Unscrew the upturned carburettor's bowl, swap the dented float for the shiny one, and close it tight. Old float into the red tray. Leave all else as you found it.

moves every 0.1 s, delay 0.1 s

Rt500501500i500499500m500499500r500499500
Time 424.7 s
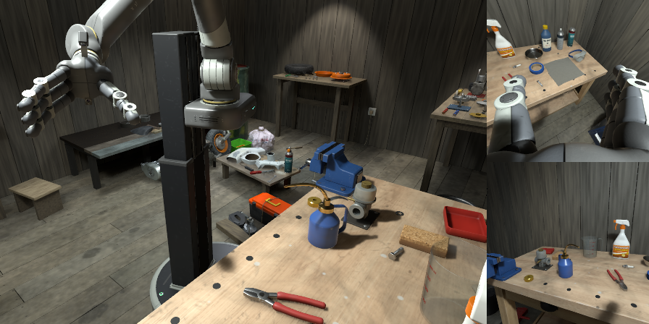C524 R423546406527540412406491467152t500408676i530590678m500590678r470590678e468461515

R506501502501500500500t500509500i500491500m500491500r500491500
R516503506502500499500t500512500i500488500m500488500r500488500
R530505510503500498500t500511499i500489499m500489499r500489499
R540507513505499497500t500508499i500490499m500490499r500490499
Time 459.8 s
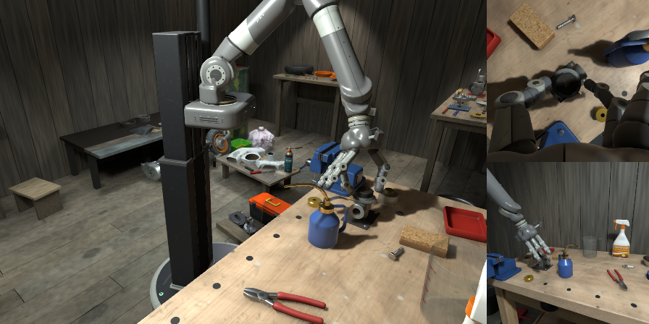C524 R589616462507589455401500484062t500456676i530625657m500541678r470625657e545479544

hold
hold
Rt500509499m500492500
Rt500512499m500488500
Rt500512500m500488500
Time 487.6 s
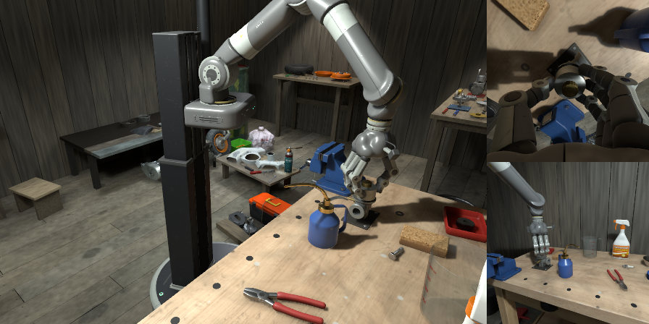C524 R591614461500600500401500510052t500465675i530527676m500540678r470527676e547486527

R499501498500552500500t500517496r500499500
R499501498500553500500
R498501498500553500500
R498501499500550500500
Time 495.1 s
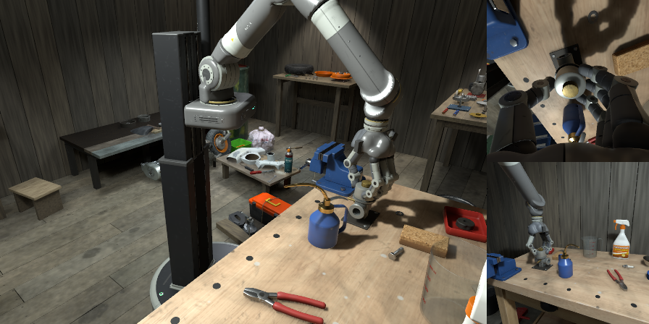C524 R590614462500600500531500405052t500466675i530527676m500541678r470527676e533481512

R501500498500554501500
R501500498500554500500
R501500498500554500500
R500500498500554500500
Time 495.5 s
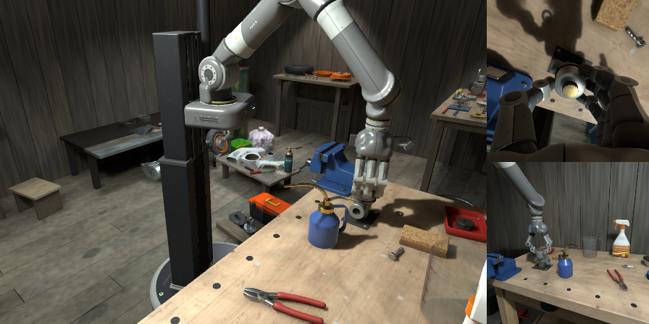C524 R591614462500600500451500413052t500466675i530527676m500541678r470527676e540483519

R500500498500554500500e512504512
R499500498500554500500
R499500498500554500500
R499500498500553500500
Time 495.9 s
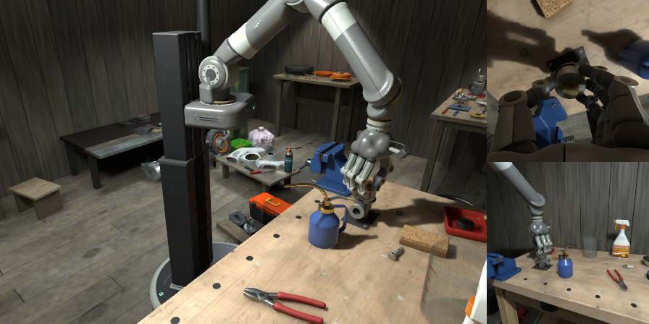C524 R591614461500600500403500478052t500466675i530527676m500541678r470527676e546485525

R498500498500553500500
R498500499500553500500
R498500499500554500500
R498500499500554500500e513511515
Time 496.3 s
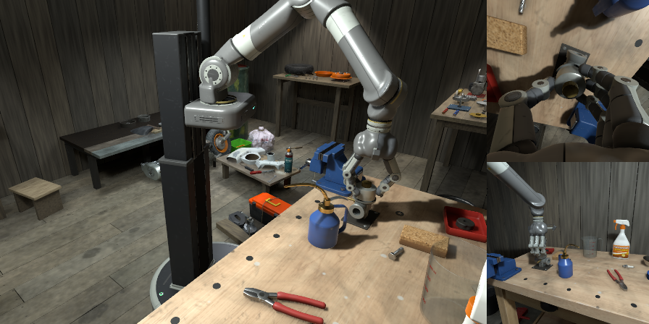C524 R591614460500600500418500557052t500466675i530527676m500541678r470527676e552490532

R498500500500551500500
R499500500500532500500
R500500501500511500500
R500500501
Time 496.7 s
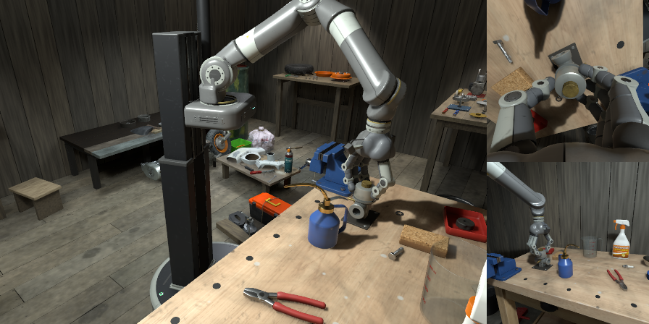C524 R590614460500600500464500593052t500466675i530527676m500541678r470527676e556493536

hold
Rt500515496m500484497
Rt500506499i500499500m500494500r500499500
Rt500499500i500501500m500501500r500501500
R500500501500498500500t500498500i500502500m500502500r500502500
R500500501500496500500t500497500i500504500m500503500r500504500
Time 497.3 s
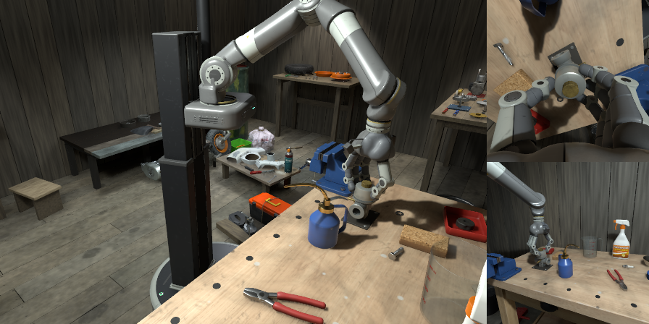C524 R590614460500600500464500593055t500464675i530527676m500543679r470528676e556493536

R500500500500490500500t500497500i500505500m500504500r500505500
R501500500500481500500t500491500i500513501m500507500r500512501
R501500501500467500500t500490500i500512501m500503499r500512501
R500500501499455500500t500493500i500510501m500499499
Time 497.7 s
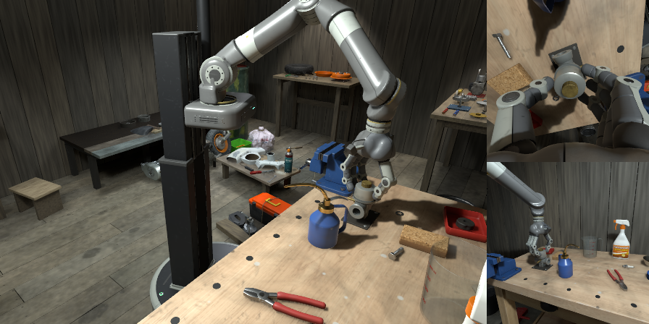C524 R591614460500600500444500583066t500458675i530536677m500548679r470536677e554491534

R500500501500450500500i500505501m500496500r500505501
R500499501500449500500e485489483
R501499500500449500500m500498500
R500499501500449500500
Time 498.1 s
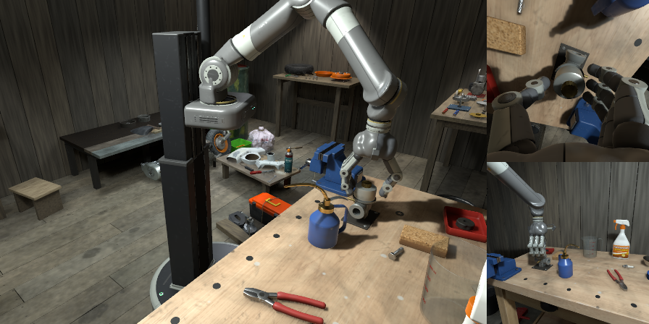C524 R591614461500600500402500520068t500454675i530543678m500545678r470544678e548486527

R500500502500449500500
R499500501500450500500
R499500501500450500500
R499499501501449500500
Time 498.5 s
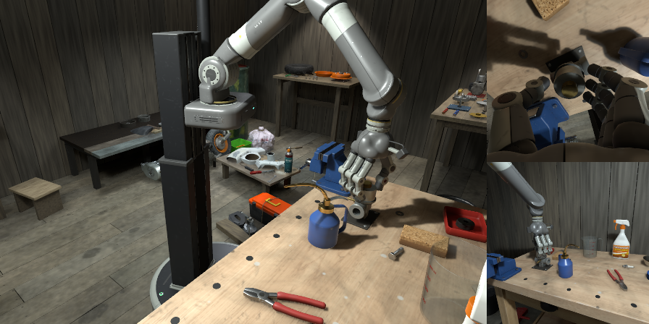C524 R590615461500600499417499444067t500454675i530544678m500544678r470544678e542484521

R499500501501449500500
R499500500500449500500
R499500500500449500500e484497484
R499499500501450500500
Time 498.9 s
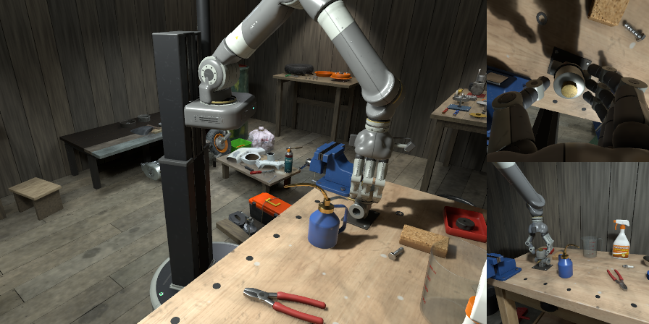C524 R590615461500600499482499402067t500454675i530544678m500544678r470544678e536482515

R498500500501450500500
R499500500500449500500
R499500500500449500500
R499500499501449500500
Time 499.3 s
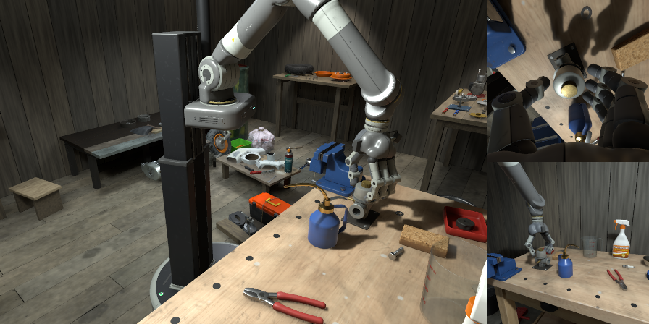C524 R590614461500600499557500418067t500454675i530544678m500544678r470544678e530482509

R498501499501449500500
R499500499500450500500
R500500499500450500500
R500500499500450500500
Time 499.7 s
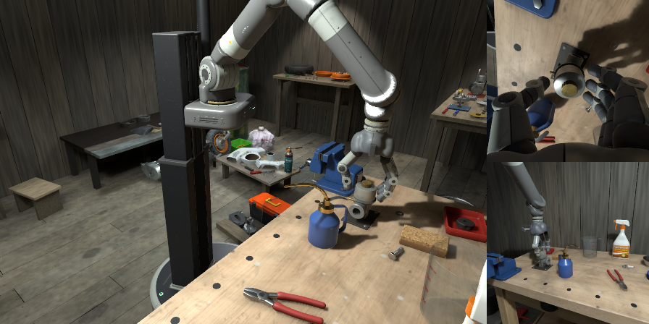C524 R589614461500600500598500482067t500454675i530544678m500544678r470544678e525483503

R500500498500449500500
R500500498500449500500
R501500499500449500500
R501500499500449500500
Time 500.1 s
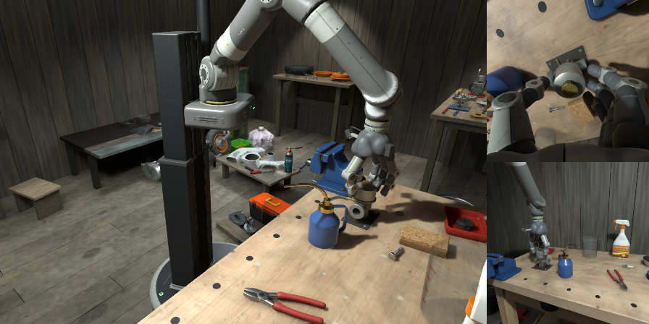C524 R589614460500600500582500558067t500454675i530544678m500544678r470544678e521484497

R501500499500450500500
R501500500500449500500
R501500500500449500500e489508485
R501500500500449500500
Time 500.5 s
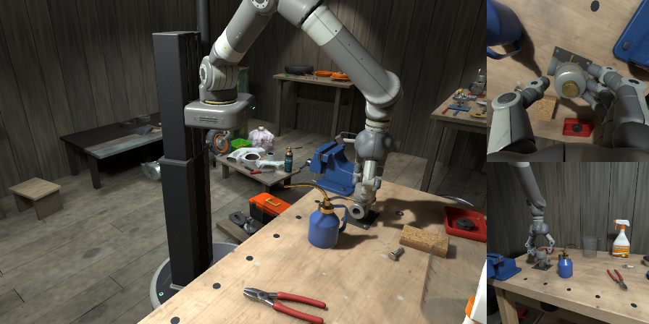C524 R590615460500600500516500599067t500454675i530544678m500544678r470544678e516487491

R501500500500450500500
R501500501500452500500
R501500500500469500500
R500500500500489500500
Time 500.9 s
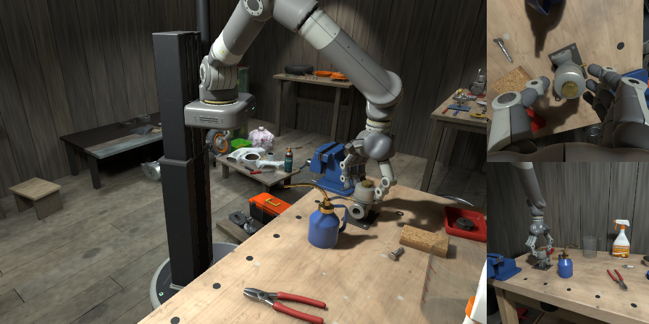C524 R590614460500600500446500584067t500454675i530544678m500544678r470544678e513490487

hold
hold
R500500500500501500500t500503501i500497500m500497500r500497500
Rt500511501i500488500m500488500r500488500
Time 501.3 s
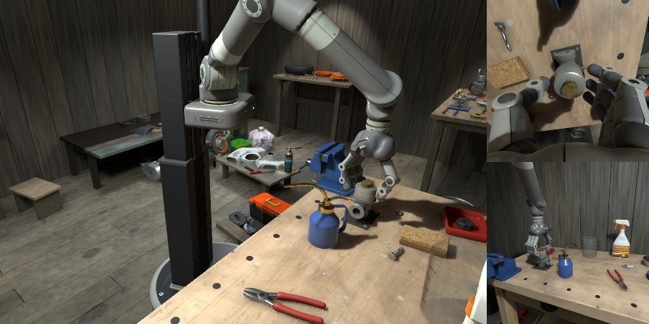C524 R590614460500600500442500582067t500454675i530544678m500544678r470544678e513490487

R500500500500501500500t500512500i500488500r500488500
R500500500500502500500t500512500i500488500m500501500r500488500
R501500499500504500500t500501499i500501499m500499499r500501499
R500500499500508500500t500510497i500499499m500492498r500498499
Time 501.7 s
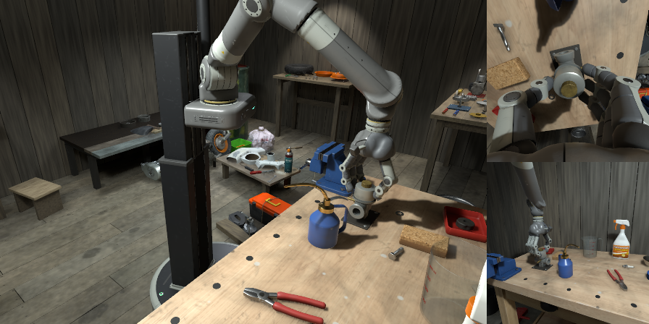C524 R590614460500600500444500583055t500463676i530531678m500542679r470531678e513490487

R499500500500517500500t500518494i500494498m500484497r500494498
R499500500500528500500t500523492i500489497m500481496r500489497
R499500501500539500500
R499499501500547500500t500526492i500491498m500476496r500489498
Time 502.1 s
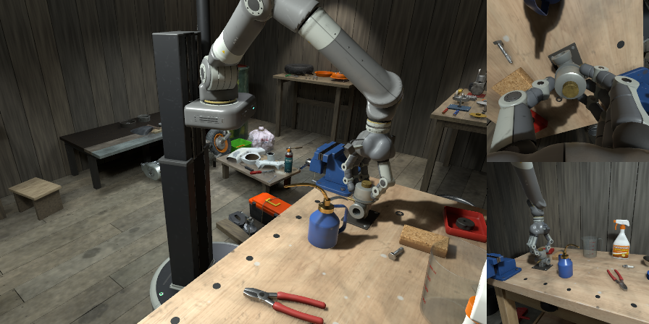C524 R590615460500600500475500597052t500466675i530527676m500541678r470528677e515488490

R499499501500550500500r500490498
R499499501500550500500
R499499501499550500500m500476495
R500499501499550500500
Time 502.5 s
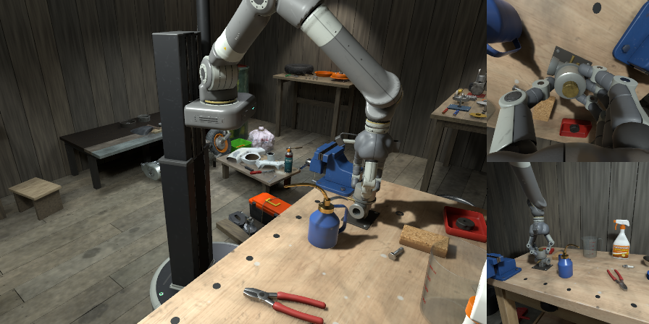C524 R589615460500600501549499587051t500466675i530526676m500541678r470527677e519485495

R500500501500550500500e509496510
R500500501500550500500
R501499501500550501500
R501500501500550501500
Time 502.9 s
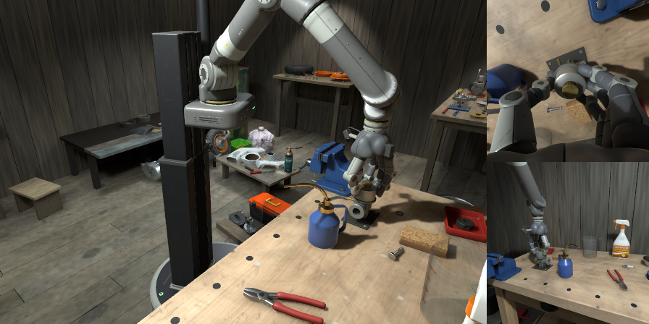C524 R589615461500600500596500527051t500466675i530526676m500541678r470527677e523483500

R501500501500550500500
R501500501499550500500
R502500500500550500500
R502500500500551500500
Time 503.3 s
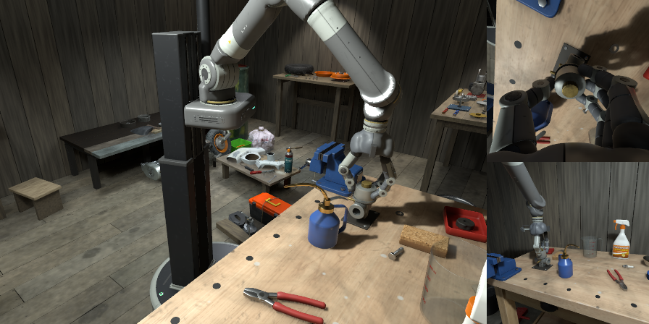C524 R589615461500600500588500452051t500466675i530526676m500540678r470527677e528482506

R502500500500550500500
R502500499500550501500e510500511
R502500499500550501500
R501500499500550500500
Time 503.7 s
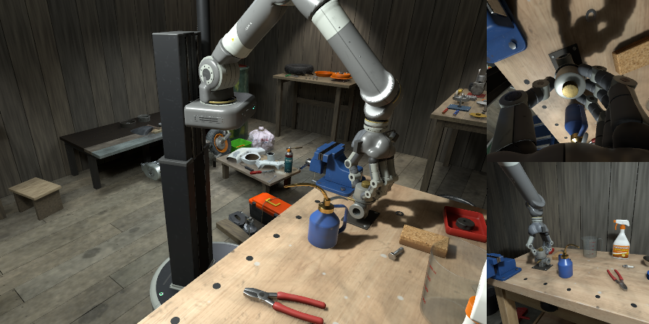C524 R590615462500600500528500404051t500466675i530526676m500540678r470527677e534482512

R501500499500550500500
R501500498500550500500
R501500498500550500500
R501500498500550500500
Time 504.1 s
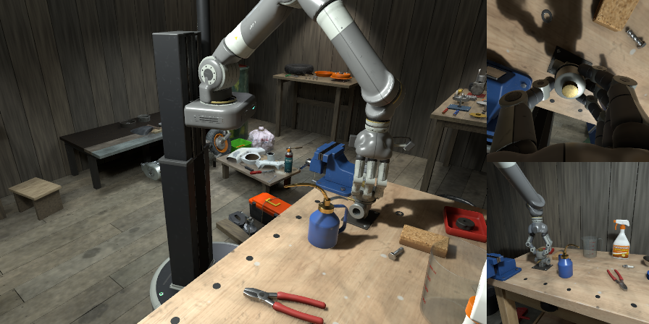C524 R590615462500600500453500412051t500466675i530526676m500540678r470527677e539483518

R500500498500550500500
R500500498500550500500
R500500498500550500500
R499500498500550500500
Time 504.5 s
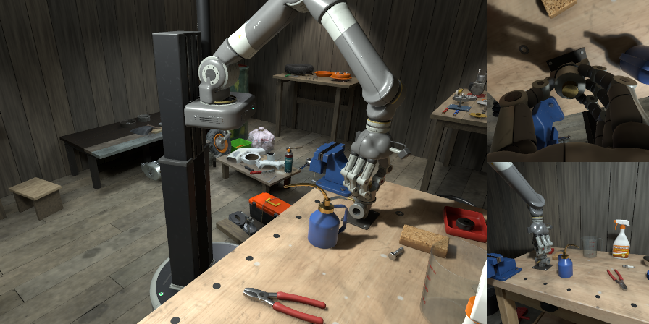C524 R591615461500600500404500470051t500466675i530526676m500540678r470527677e545485525

R499500499500550500500e511506512
R499500499500549500500
R499500499500544500500
R499500499500539500500
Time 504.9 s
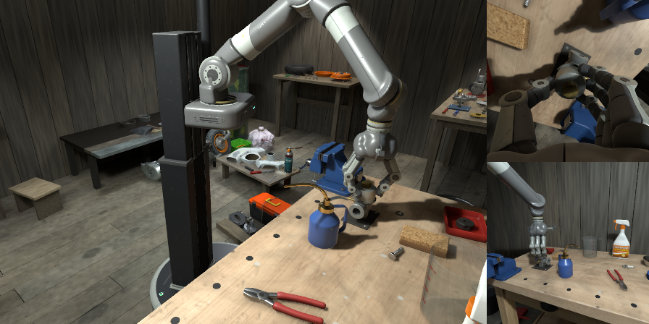C524 R591615460500600500410500544051t500466675i530526676m500540678r470527677e551489530

R499500500500534500500
R499500500500530500500
R500500501500526500500i500499499r500488496
R501500502500523500500i500502500
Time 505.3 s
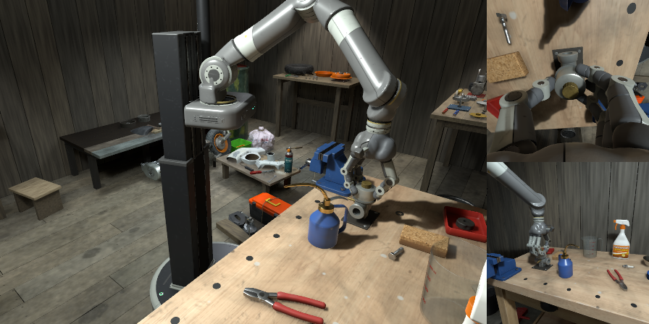C524 R590615459500600500440500580051t500466675i530520675m500541678r470530677e554492534

R501500503500520500500
R503500503500517500500i500504501r500483495
R503500503500511500500
Rt500525492i500500501r500485496
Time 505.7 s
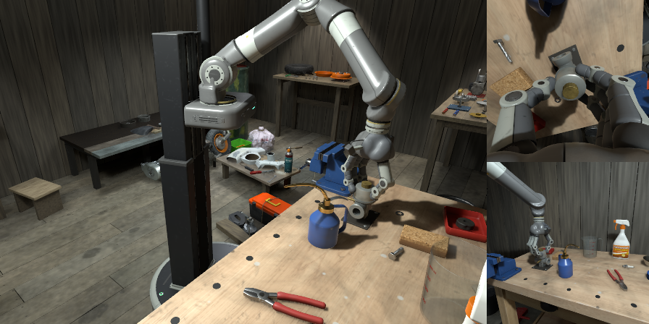C524 R590615460499600500461500592052t500467675i530522675m500541679r470530677e556493536

R502500502
hold
R500500500500500500500
hold
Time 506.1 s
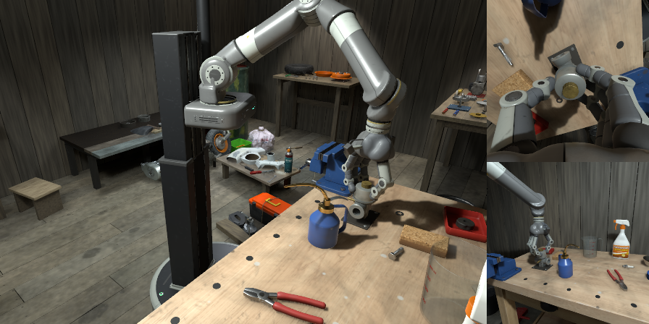C524 R590615460499600500462500592052t500466675i530522676m500541679r470529677e556493536

hold
hold
R501500502500502499500t500521493m500478495r500489497
R502500502500503499500t500509498m500491499r500495499
Rt500499500i500501500m500501500r500501500
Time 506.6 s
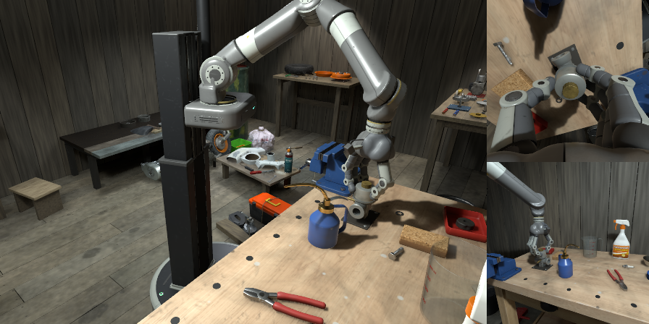C524 R590615460500600500462500592052t500466675i530522676m500541679r470529677e556493536

R502500502t500498500i500502500m500502500r500502500
R502500502500500500500t500497500i500504500m500503500r500503500
Rt500497500i500505501m500504500r500504500
Rt500490500i500518502m500509500r500512501
